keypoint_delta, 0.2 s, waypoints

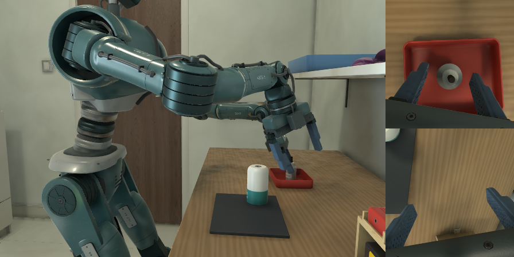R 267 183 796, 37 93 3, 87 -36 33, 100. L 341 296 1112, 42 90 -11, -32 3 -95, 60. Base. Camera 1129, 0 14 99, 100 0 0

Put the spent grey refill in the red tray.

R500500500 L481489506491501472509499528 B500500500
